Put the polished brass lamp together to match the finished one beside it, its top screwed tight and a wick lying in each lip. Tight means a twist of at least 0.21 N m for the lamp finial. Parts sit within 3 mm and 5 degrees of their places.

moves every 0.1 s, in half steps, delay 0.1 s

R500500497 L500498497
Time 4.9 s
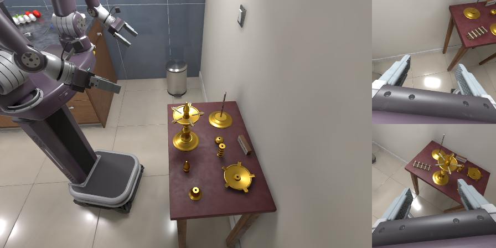C547 R440605389568563537565472429094e366510380 L427630531574566491477513403094e382525518

R501500486500504500500
R501500469500512500500
R501498445500520500500
R500498424500526500500
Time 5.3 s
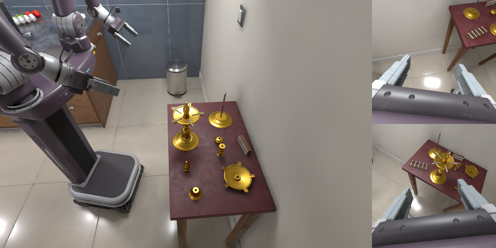C547 R440605385570563533560472426094e366510380 L427630531574566491477512403094e382525518

R498500415500530500500
R495502412500532500500
R492500426499528501500
R492500444499522501500
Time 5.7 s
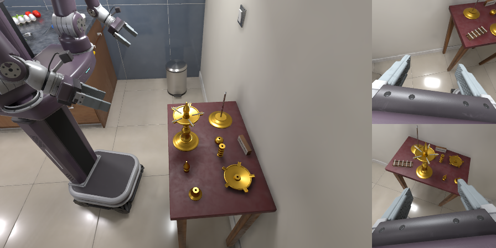C547 R439605368575563518544472414094e366510379 L427630531574566491477512403094e382525518

R494500467500514500500
R498500486 L500500500
hold
hold
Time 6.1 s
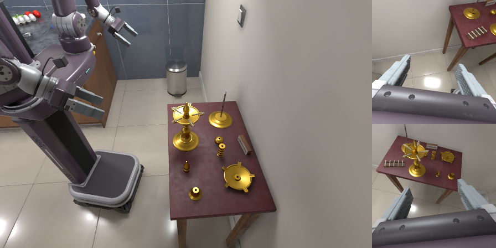C547 R438605362577563512537472411094e366511378 L427630531574566491477512403094e382525518

hold
B503497500
B511491499
B522482497
B533474496
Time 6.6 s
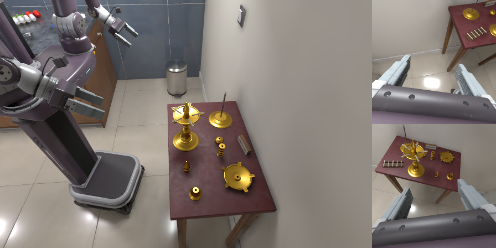C547 R439605360577563511536471411094e367511377 L429630529575566491477512403094e384525516

B540468495
B545463495
B547462495
B546463495
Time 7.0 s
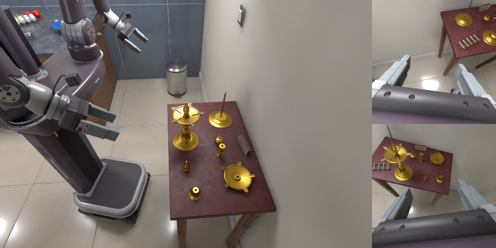C547 R455605340577563510535472411094e381511360 L447630509574566490476513404094e399525500

B542466495
B535471496
B526479497
B516487498
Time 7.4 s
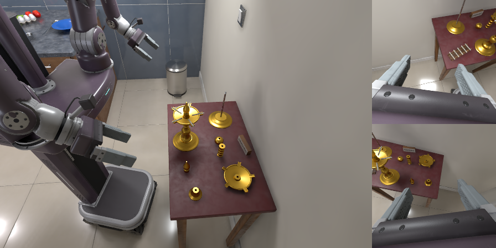C547 R469606322577564509534472410094e395511343 L463630492574566489474513404094e415525482

hold
hold
hold
hold
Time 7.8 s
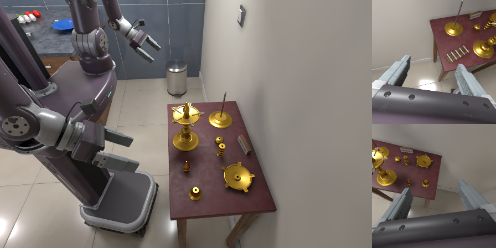C547 R470605321577563509534472410094e398510339 L464630490574566489474513404094e419525478

hold
hold
hold
hold
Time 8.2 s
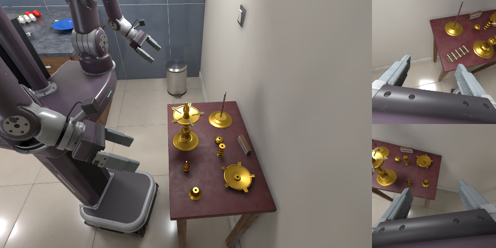C547 R470605320577563509534472410094e398511339 L465630489574566489474513404094e419525478

hold
hold
L512496481498500507462
L526494460495502515500
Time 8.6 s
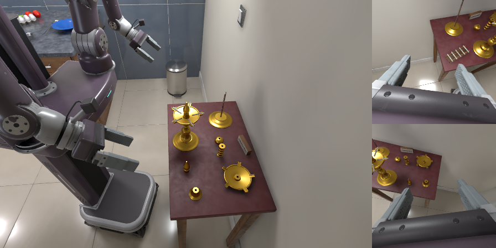C547 R470605321577563509534472410094e398511339 L465630489574567489474512404092e419525478

L540490437492504524500
L547488419492506529500
L549488406493506531500
L545490401493506528500e533472421
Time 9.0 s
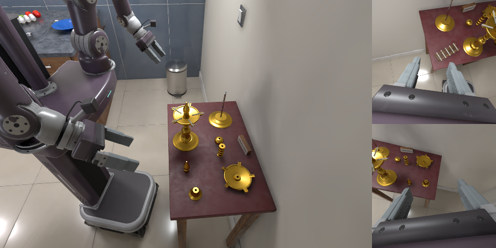C547 R470605321577563509534472410094e398511339 L473629475559579483470502405056e427519467

L540494401496504525500e520482424
L535496400498504521500e517486433
L530498397501504518500e513490440
L527500394502502514500e511492444
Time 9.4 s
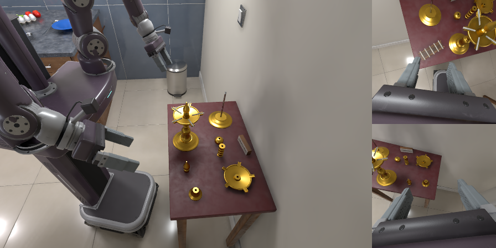C547 R470605320577563509534472410094e397511340 L482628454543588480468495405056e433514450

L522504393505500512500e509498448
L517508395507500507500
L514510394508498503500
L509512394510496502500
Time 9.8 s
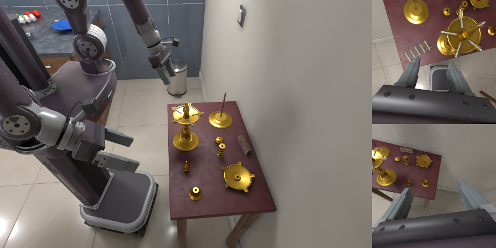C547 R470605320577563509534472410094e397511340 L487629432536592486469498405056e435514438

L505514395511496500500
L503514394513496499500
L502516395513496499500
L502518395511496500500
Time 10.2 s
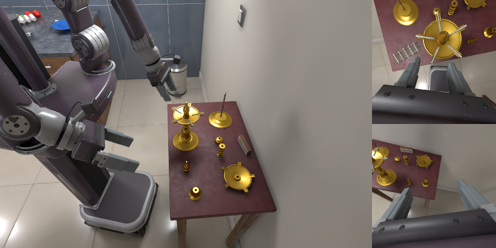C547 R470605320577563509534472410094e397511340 L488633410536593498472509404056e435518426

L505520395510496499500
L507524396509498498500
L510532399506500495500
L511538400502500490500
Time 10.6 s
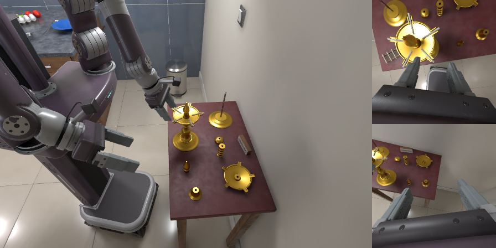C547 R470605320577563509534472410094e397511340 L490637388537593507475517405056e440524411

L514544403498502486500
L520548406494504484500
L524554410491506481500
L526560413488508478500
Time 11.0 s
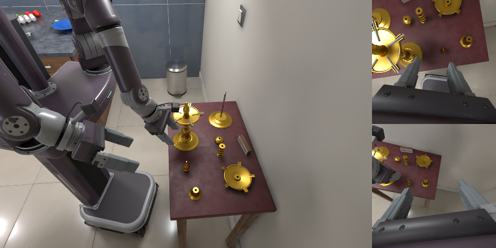C547 R470605320577563509534472410094e397511340 L494647367547588506476519405056e443536395

L528566418483510475500
L529568425478510474500
L528568433477512472500
L528566439476512471500
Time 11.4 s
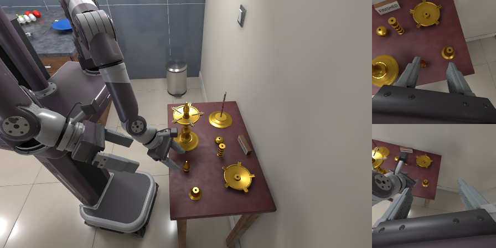C547 R470605320577563509534472410094e397511340 L500662350562578494473513405056e443556386

L528564447474510472500
L525560453476510473500
L519548464480508478500
L512532478484506485500
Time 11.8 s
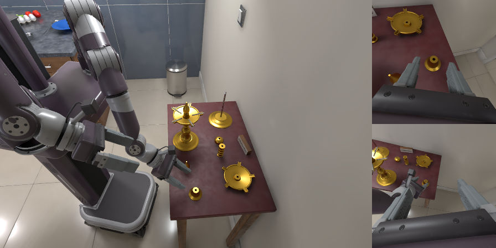C547 R470605320577563509534472410094e397511340 L506675338575563478469504405056e442579384

L505516490490504493500
hold
hold
hold
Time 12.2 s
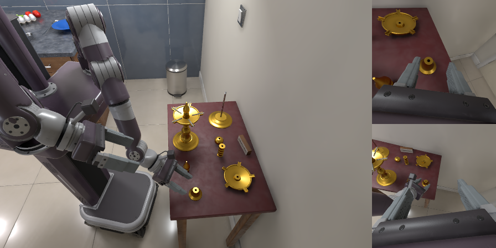C547 R470605320577563509534472410094e397511340 L507678335577558473467500406056e442588384

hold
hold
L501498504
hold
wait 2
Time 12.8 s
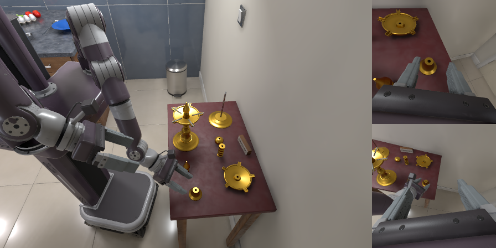C547 R470605320577563509534472410094e397511340 L507678336577558473467500406056e442588384

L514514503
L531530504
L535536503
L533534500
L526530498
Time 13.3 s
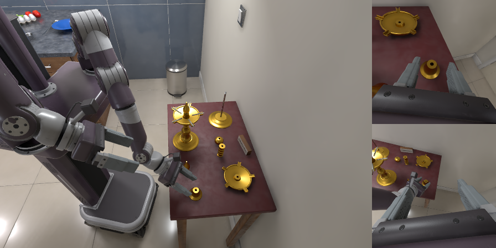C547 R470605320577563509534472410094e397511340 L513684336577558473467500406056e445594384

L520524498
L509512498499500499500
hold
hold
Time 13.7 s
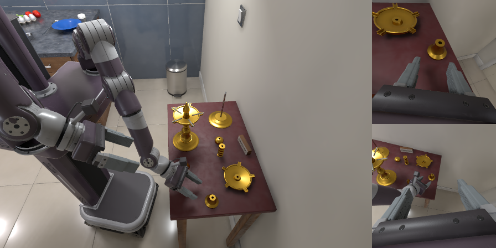C547 R470605320577563509534472410094e397511340 L517689335577558473467500406056e448600384

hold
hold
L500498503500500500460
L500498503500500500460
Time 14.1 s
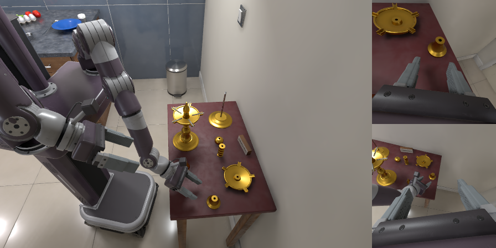C547 R470605320577563509534472410094e397511340 L517689335577557473467500406055e448600384

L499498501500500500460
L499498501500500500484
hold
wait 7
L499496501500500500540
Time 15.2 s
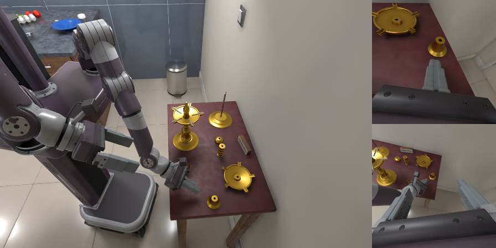C547 R470605320577563509534472410094e397511340 L517689335577557473467500406000e448600384

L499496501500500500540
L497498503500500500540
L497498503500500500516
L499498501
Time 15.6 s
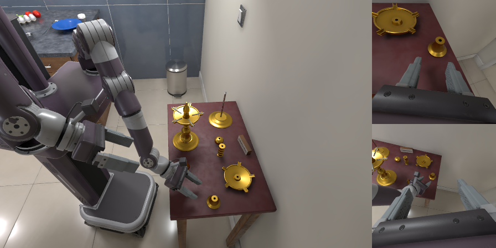C547 R470605320577563509534472410094e397511340 L517689335577558473467500406052e448600384

hold
L493490504
L483478508
L474466510
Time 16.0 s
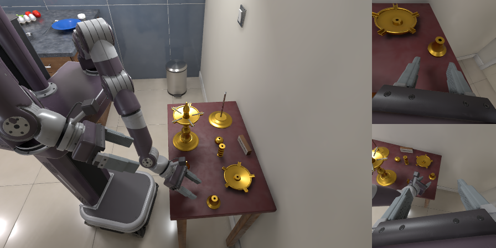C547 R470605320577563509534472410094e397511340 L516688335577558473467500406056e448599384

L468458513
L470458514
L475464512
L483476508
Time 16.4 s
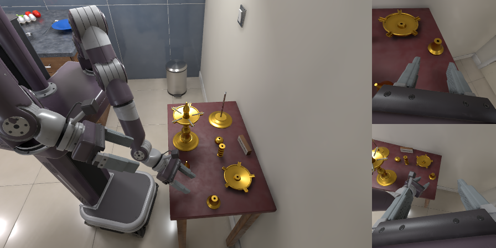C547 R470605320577563509534472410094e398511340 L510680338577557473467500406056e444590385

hold
hold
hold
hold
L519498494
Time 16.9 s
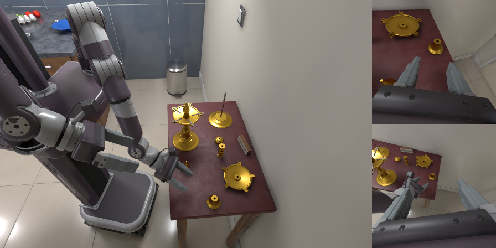C547 R470605320577563509534472410094e397511340 L508678338577558473467500406056e443587386

L540498485
L562500473
L574498468
L562498473
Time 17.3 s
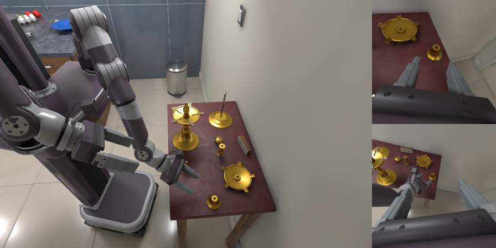C547 R470605320577563509534472410094e397511340 L516678334577557473467500405056e447590384

L540498482
L520496492
hold
hold
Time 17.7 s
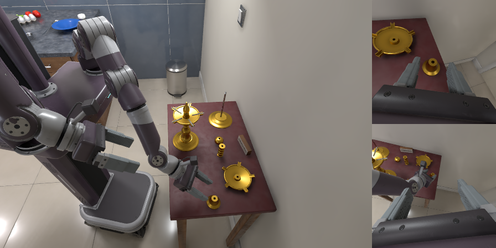C547 R470605320577563509534472410094e397511340 L526678330577558474467500405056e452594382

hold
L513516496
L526534493
L530540494
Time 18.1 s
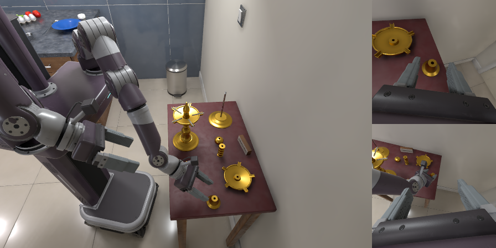C547 R470605320577563509534472410094e397511340 L528679329577558473467500406056e453596382

L527536494
L521530494499500499500
L517524495
L509512498
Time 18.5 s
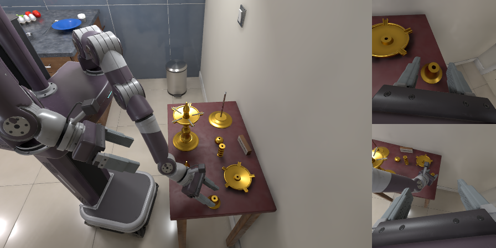C547 R470605320577563509534472410094e397511340 L534688328577558474468500405056e456606381

hold
L499498501
hold
hold
L500498503500500500460
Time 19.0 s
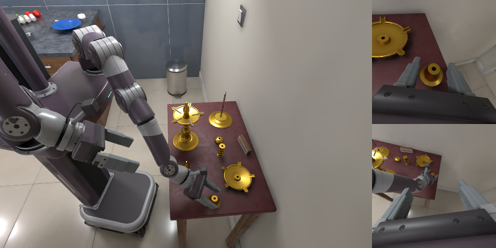C547 R470605320577563509534472410094e397511340 L535690327578557474468500405056e457609381

L499498501500500500460
L499498501500500500460
L497498503500500500475
hold
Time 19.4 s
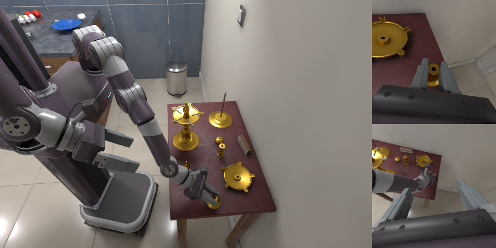C547 R470605320577563509534472410094e397511340 L535690327578557474468500405025e457609381

hold
hold
hold
L500474503
L502450509
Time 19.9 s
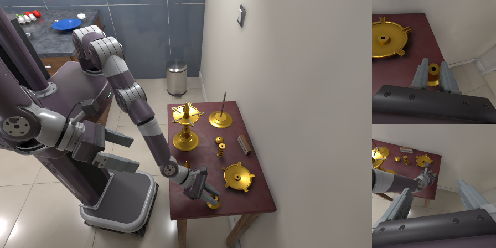C547 R470605320577563509534472410094e397511340 L535689327577558474468500405025e457609381

L510428526500500503500
L515422549503500506500
L523418566505500509500
L526422576507500510500
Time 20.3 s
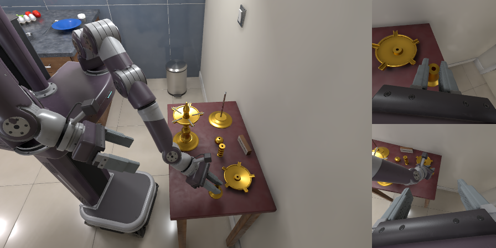C547 R470605320577563509534472410094e397511340 L537676334575561474467501406024e458594384

L528424580507500510500
L526426582508500509500
L522426583507502507500
L516426586504504507500
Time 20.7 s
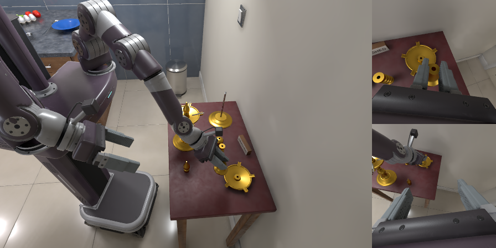C547 R470605320577563509534472410094e397511340 L542660351570568477466503406023e462575393

L509428587504504507500
L505430588503506506500
L498434589500510503500
L490436590499512501500
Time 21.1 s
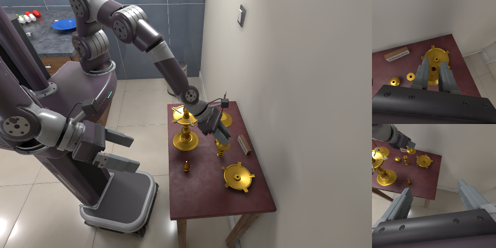C547 R470605320577563509534472410094e397511340 L544646369565572475462502408023e461559406

L482438590497514500500
Re501500499 L478440591494516500500e439494572
L475444591493516498500e452482563
L478448591493514495500e465470554
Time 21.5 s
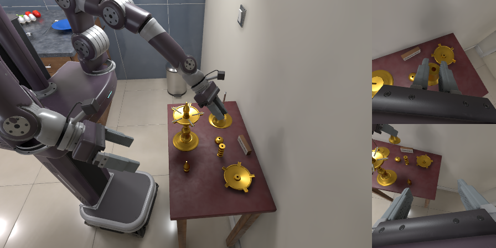C547 R470605320577563509534472410094e398511340 L539634388561571465452499413023e450555422

L483458597493510495500e474472548
Re500498500 L487470601495506494500e487474542
L495484605496500493500e497482538
Re499500501 L504496608495492491500e507492537
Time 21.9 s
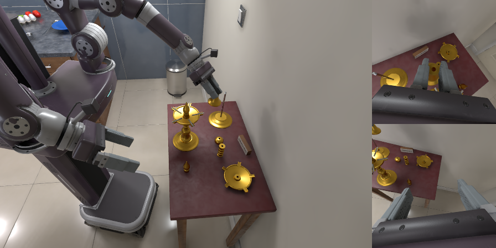C547 R470605320577563509534472410094e399510339 L536627409561567458446496416023e443550433

L512512608496486490500e514504536
L519524607498482489500e521512535
L524534603500476489500e526522531
L524538594500474489500e526528528
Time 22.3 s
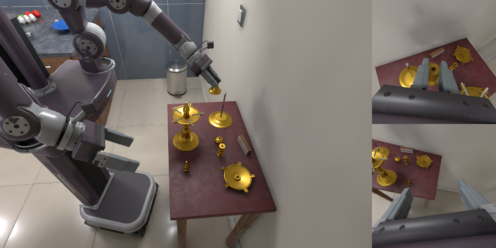C547 R470605320577563509534472410094e398510339 L539631431569561462454497411023e446550441

L519532574502478490500e523524522
L513518550502484493500e516516515
L505506526e508508506
L500498508e501502501
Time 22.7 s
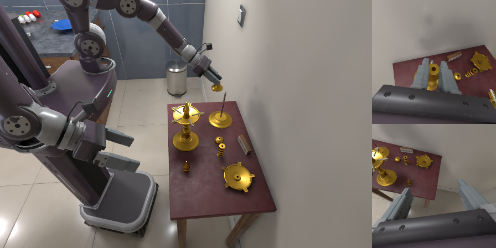C547 R470605321577563509534472410094e398510339 L543638445577558473467499406023e451555446

Le501500499
hold
L501496499
L519498491501500501500e520498498
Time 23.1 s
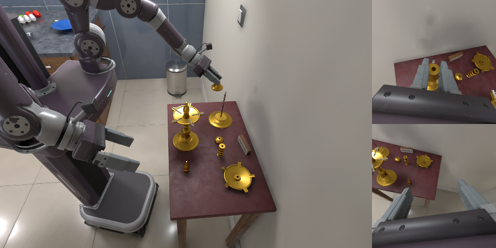C547 R470605320577563509534472410094e398510339 L543638445577558473467500406023e452555446

Re501498499 L535498482e533500494
L542500478501500504500
L540500482501500504500
L526502487
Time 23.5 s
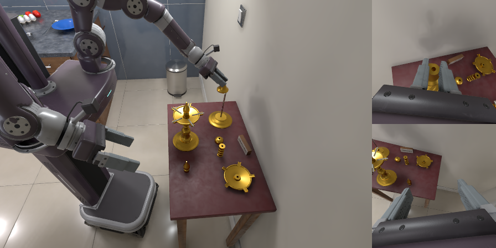C547 R470605321577563509534472410094e398510339 L551639442575560473467500406023e458556446

L509506495
L499508499500498500500
L497506500
L497504500
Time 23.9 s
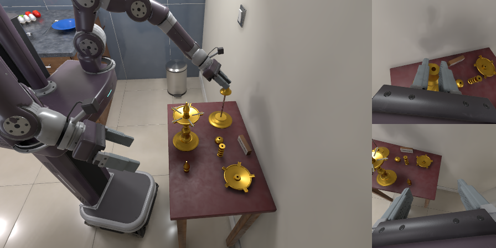C547 R470605321577563509534472410094e398510339 L553641441575561474468500405023e461558445

hold
hold
hold
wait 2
L496494498
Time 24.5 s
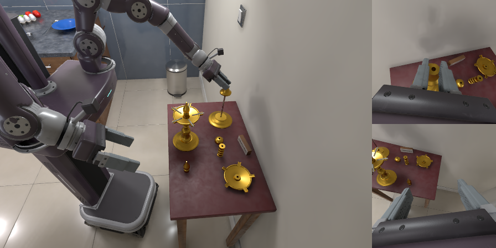C547 R470605321577563509534472410094e398510339 L553642441575561474468500405023e461558445

hold
hold
hold
L496518498
L496544498
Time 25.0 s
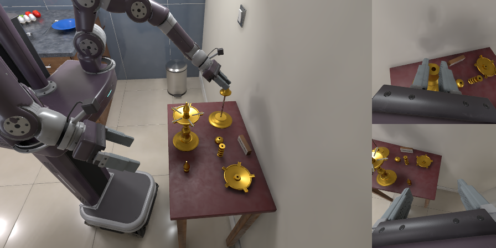C547 R470605321577563509534472410094e398510339 L553642441575561474468500405023e461558445

L499564499
L497576500
L497578500
L496580498
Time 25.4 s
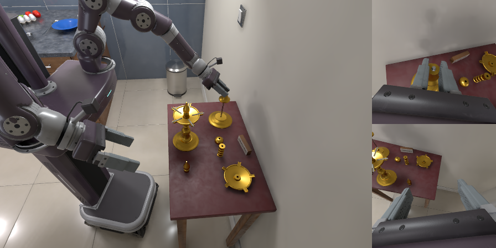C547 R470605321577563509534472410094e398510339 L554655441575561474468500405023e464569445

L496580498
L496578498
L496568498
L496556498
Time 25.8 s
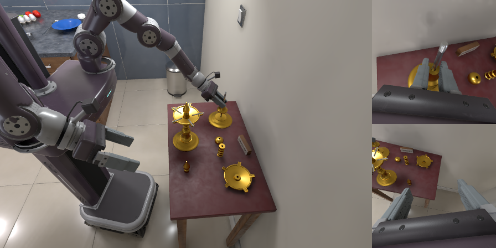C547 R470605321577563509534472410094e398510339 L554673441575561474468499405023e467584446

L496538498
L496522498
hold
hold
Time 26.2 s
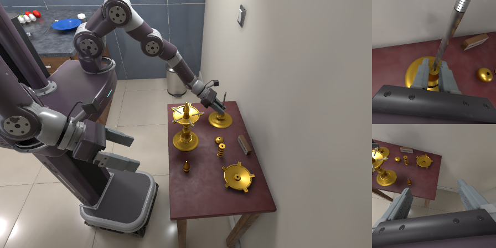C547 R470605321577563509534472410094e398510339 L553682441575561474468500405023e468592446

hold
L499498499500502500527
hold
L496500498500500500500
